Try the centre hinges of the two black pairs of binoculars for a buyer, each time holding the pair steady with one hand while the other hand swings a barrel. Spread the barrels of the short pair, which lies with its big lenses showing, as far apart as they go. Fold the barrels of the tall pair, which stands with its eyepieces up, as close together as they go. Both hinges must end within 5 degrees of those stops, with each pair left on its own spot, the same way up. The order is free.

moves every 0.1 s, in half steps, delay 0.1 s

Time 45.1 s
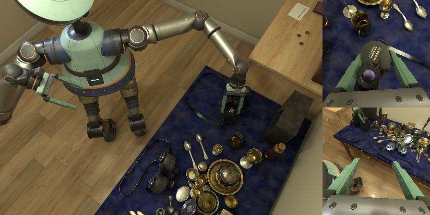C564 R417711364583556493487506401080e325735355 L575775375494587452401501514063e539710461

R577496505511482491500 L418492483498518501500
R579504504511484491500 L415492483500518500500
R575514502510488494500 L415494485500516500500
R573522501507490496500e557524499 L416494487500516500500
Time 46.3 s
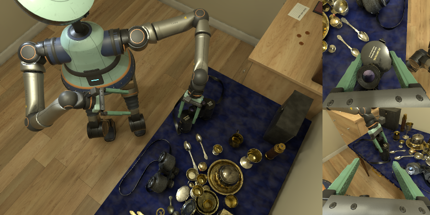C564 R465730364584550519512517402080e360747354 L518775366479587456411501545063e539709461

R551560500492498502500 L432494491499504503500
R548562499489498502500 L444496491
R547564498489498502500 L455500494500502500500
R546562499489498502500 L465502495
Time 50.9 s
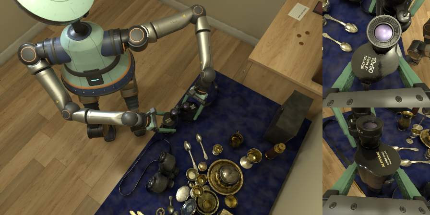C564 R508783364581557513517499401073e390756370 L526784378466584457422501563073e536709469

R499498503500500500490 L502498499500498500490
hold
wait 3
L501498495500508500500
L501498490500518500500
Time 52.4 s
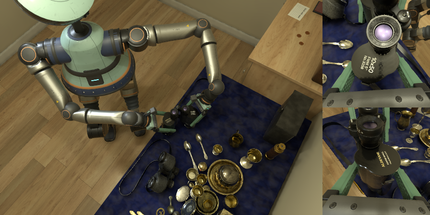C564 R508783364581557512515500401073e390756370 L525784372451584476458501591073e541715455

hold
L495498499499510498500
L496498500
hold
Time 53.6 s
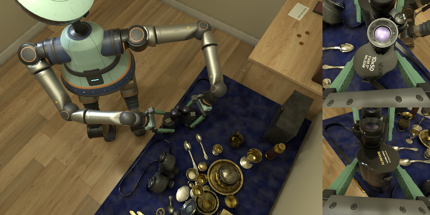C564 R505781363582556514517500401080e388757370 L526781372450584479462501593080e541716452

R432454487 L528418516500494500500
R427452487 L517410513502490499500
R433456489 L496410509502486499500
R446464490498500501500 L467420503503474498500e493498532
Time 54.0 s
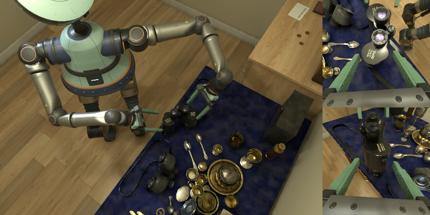C564 R491771361582556514517500401080e375758364 L530763375452584476456501590080e540713457

R461472493 L441436498503462498500e490500534
R480484498 L427460494502456496500
L425482495504456495500
R500500500 L439496494503462498500
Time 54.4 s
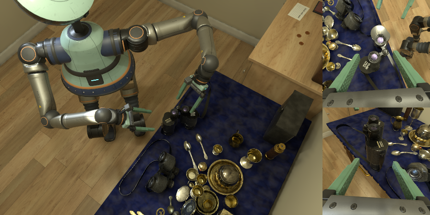C564 R483766360581556513516499401080e368757361 L516751374466587464430501571080e537712466

L454500497502472499500
L474500499502484499500
hold
hold
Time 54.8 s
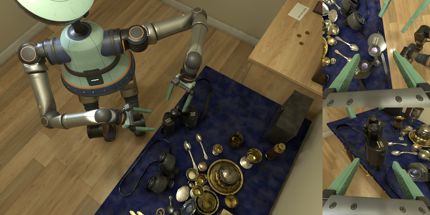C564 R483766360581556513517499401080e368757361 L509751374472588461421502561080e537711467

hold
L491518493499492503500
L483538487499484503500
L478558478501480502500
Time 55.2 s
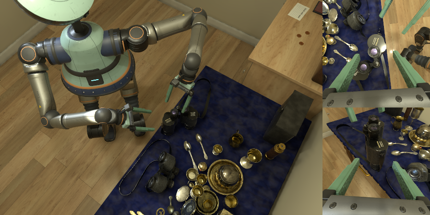C564 R484766360581557513517499401080e368757361 L508754373472587460418501558080e537711467

L475572470501482502500
L479572468
L482566469500496500500
L486552476
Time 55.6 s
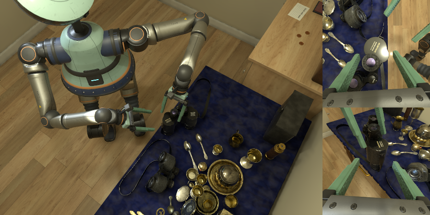C564 R484766360581557513517499401080e368757361 L503768367475587458413499550080e539712462

L490538483
L495520491
hold
hold
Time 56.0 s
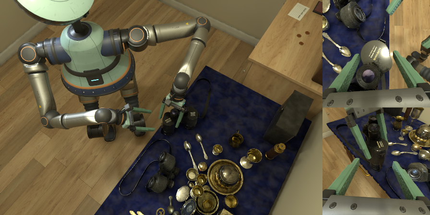C564 R484766360581556513517499401080e368757361 L501775364475587457413499549080e540714456

L500498500500500500460
L500498500500500500460
L500500500500500500460
L500500500500500500460
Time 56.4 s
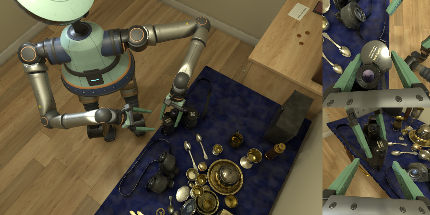C564 R484766360581556513517499401080e368757361 L501775364475587457413499549065e540714456

L500500500500500500490
L500500500500500500490
L500500500500500500490
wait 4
R497502490501502502492 L514498504
R493502481503506501500 L527494507
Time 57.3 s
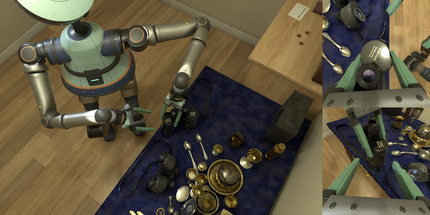C564 R484766360581557513516500401080e368757361 L501775364475587457413499549063e540714456

R490502476503508501500 L544492507
R489504474503508501500 L552490509
R487504470504510502500 L567492511
R486504469504512502500 L575494514501498497500e494496525
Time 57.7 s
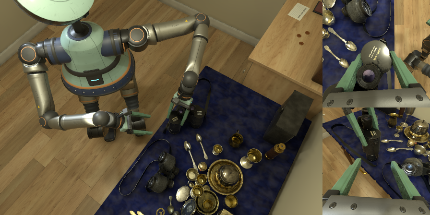C564 R481766354582557510511502401072e366757360 L511774365474587458413498549063e539712460

R485504463504512502500 L581494515501496497500e494502525
R484506461505514504500 L583494514500494496500e494498517
R484504461505514504500 L584492516500492496500e495498515
R484504461504514502500 L584492516501492495500e496496509
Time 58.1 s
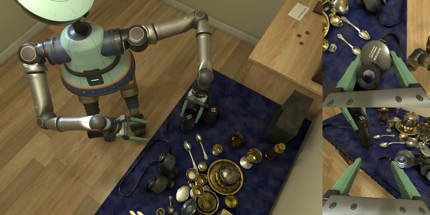C564 R478767346581559504501505400072e364756360 L528774368476587457411498546063e538712464

R483506459504514502500 L584492516501490495500e499500505
R482504457504514502500 L584494516500488496500
R483504459504514502500 L584494516500488496500
R484504461505514504500 L585496517501486497500
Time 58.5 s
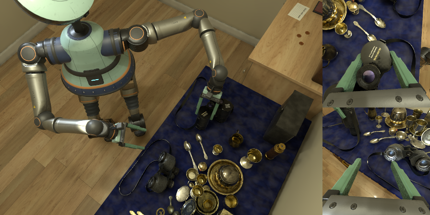C564 R474768336580560496489509401072e361755359 L548774371480587455408499538063e537712466

R483506459505514504500 L585496517501486497500
R481506460504514502500 L582496521502484496500
R481506460505514501500 L579496520502482496500
R483504459504514502500 L580496522501482497500
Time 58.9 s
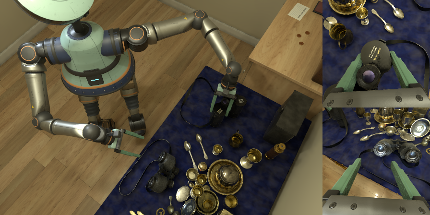C564 R471770328578562491480512403072e360754358 L564774375485587453404499529063e538712464

R484504461505514504500 L579496523501480497500
R483504459505514504500 L575496525501476497500
R483504459504514502500 L553496520501474497500
R481504460504514502500 L529496510501476497500
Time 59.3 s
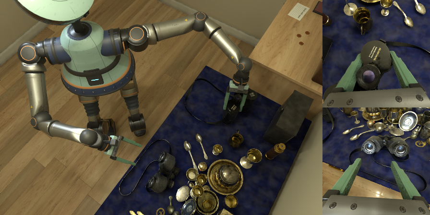C564 R466771318575565485468515406072e359753357 L582774379494587451401499511063e539712462

R483504464504512502500 L511496503501480497500
R484504465504512502500 L504498502502482499500
R486504469504512502500 L499500503502488499500
R487504470504510502500 L499504503500492500500
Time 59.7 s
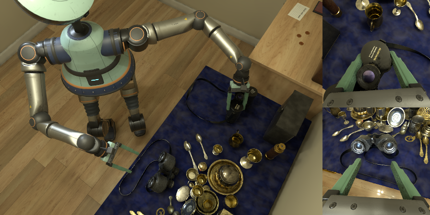C564 R463771311572566480460517410072e359751356 L584775380501587451400501499063e538711463

R489502474503508501500
R491502480503506501500 L497508502500498504517
R493502483501506502500
R495502487501506502500
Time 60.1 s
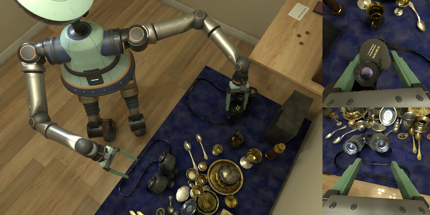C564 R461772306570567478455518413072e360750356 L583776380502587451400500496073e538711464

R498502492
R498500497 L500500500
hold
hold
L500480512
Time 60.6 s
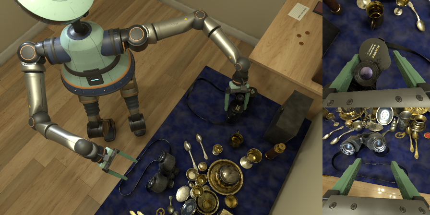C564 R460772305570568477453519414072e360750356 L583776380501587451400500496080e538711463

L500458523
L499440533500502500500e490500529
L499432538498506501500e490500527
L505430539498514501500
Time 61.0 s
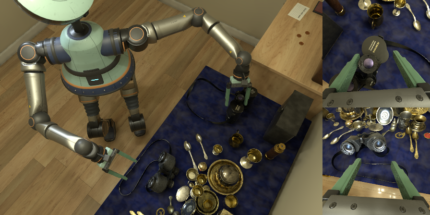C564 R460772305570568477453518414072e360750355 L583766385501587451400500498080e536710469

L506434538501522502500
L506446529501524502500
L505462520500520500500
L503480510500512500500
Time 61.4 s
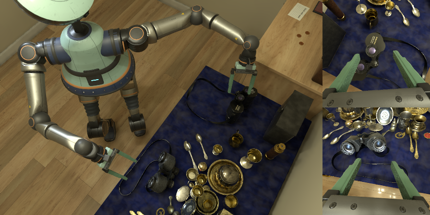C564 R460772305570568477453518414072e360750355 L585754392494587451401499510080e536710469

hold
L500500500
hold
L497500499499500498500
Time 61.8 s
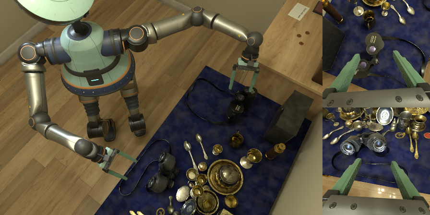C564 R460772305570568477453518414072e360750355 L585751393492587452401499516080e536710468

L478496487498508492500
L456492473495516484500
L434488460493522476500
L422486451492528470500
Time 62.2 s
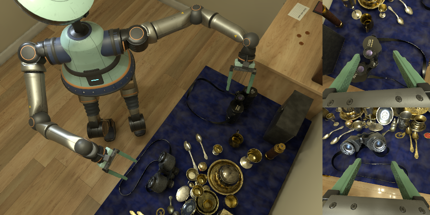C564 R460772305570568477453518414072e360750355 L580751390494587451403506522080e535710471

L415486446491532468500e486500527
L412490445491532468500e491508519
L410496446491532468500
L409500445490532467492
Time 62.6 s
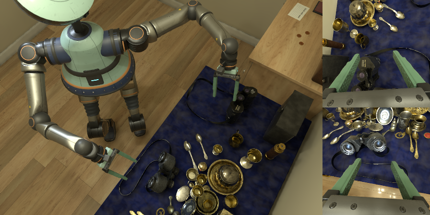C564 R460772305570568477453518414072e360750355 L562748379503584445414529541080e532709477

L410508446491532468500
L410512446491532468500
L412520445491532468500
L412526445491532468500
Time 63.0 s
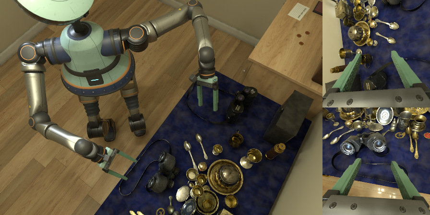C564 R460772305570568477453518414072e360750355 L540750366510577437439555557072e533708475

L413532447492530470500
L417536449492530470500
L419542450492530470500
L418544451492528470500
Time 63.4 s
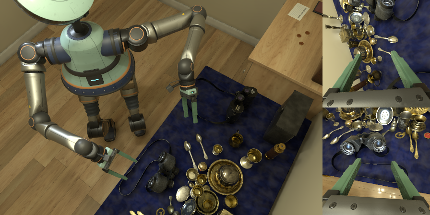C564 R460772305570568476453518414072e360750355 L524756357511571431464568564072e537710467

L420546452492528470500
L423548453492528470500
L424550454491526473500
L432546459493524476500
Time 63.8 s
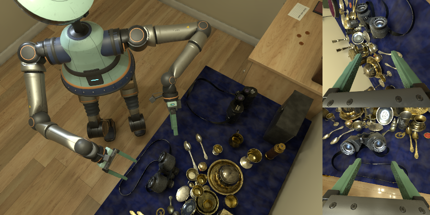C564 R460772305570568476453518414072e360750355 L506766346510564424494577564072e541717449

L452532470494516482500
L471518482496510489500
L477514488498508492500e495528480
L485512490499506494500e493538492
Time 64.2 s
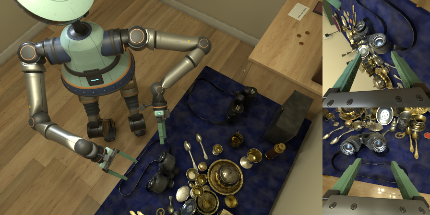C564 R460772305570568476453518414072e360750355 L494774340508559420513579559072e541726435

Le496526500
L500502500
hold
hold
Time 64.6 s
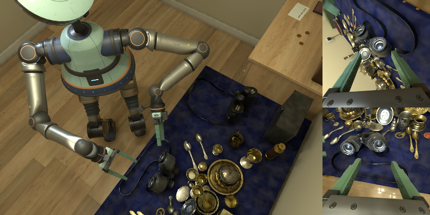C564 R460772305570568477453518414072e360750355 L492775339508558419516579559072e540730434

L500500496506498506500
L500502493513496513500
L501504490516494519500
L499506487518494522500
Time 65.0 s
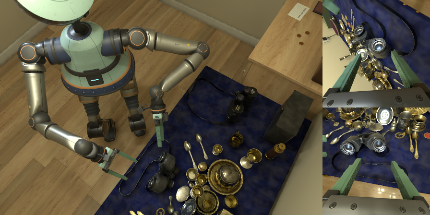C564 R460772305570568477453518414072e360750355 L493776337505565424508576565072e540729433

L498514478521494524500
L498524469521492524500
L497538460515494517500
L497550455507498508500
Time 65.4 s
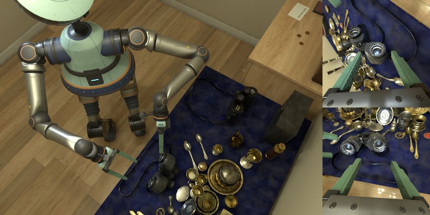C564 R460772305570568476453518414072e360750355 L492781331497575434493566575072e538732426

L498548462
L500534472
L499518487
hold
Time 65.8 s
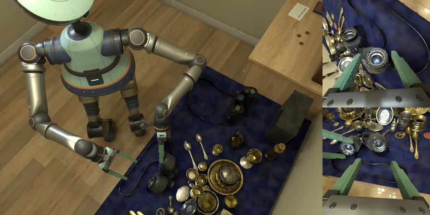C564 R460772305570568476453518414072e360750355 L492788324496576435492565576072e536737421

L499500498
L500498500500500500460
L500498500500500500460
L500500500500500500460
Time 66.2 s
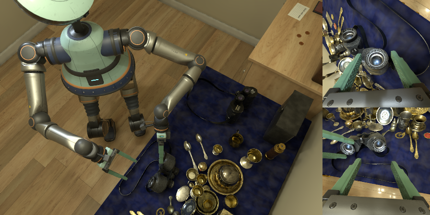C564 R460772305570568477453518414072e360750355 L492788324496576435492565576066e536737421

L500500500500500500460
L500500500500500500490
L500500500500500500490
L500500500500500500490
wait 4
L489498509
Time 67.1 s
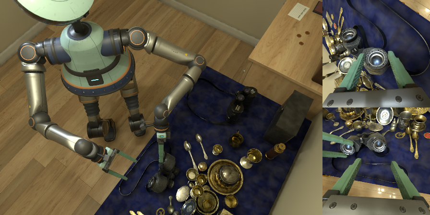C564 R460772305570568477453518414072e360750355 L492788324496576435492565576056e536737421

L479496519
L473496525
L475496524
L485496514
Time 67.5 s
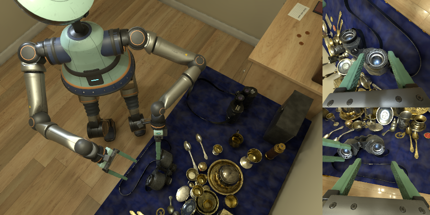C564 R460772305570568477453518414072e360750355 L488788328496576435492564576056e536737421

hold
hold
R516514495500498500500
R533532490499496498500
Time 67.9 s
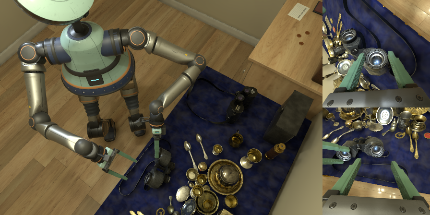C564 R461772304570568477453518414072e360750355 L487788330496576435492564576056e536737422

R549544485496496498500
R554552482496496498500
R553550483
R547544486500498500500
